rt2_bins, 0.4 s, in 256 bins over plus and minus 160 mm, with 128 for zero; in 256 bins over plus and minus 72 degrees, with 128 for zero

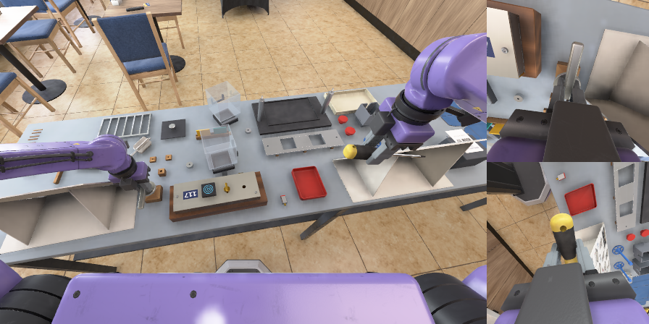R 379 -300 318, 0 0 -100, 100 0 0, 32. L 397 336 87, 0 0 -100, -16 99 0, 16. Base. Head 0 57. Camera 120 0 681, 54 0 -84, 0 -100 0

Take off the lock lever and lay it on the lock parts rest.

0 128 128 128 128 128 128 195 129 127 122 128 128 128 255 128 128 128 128 128
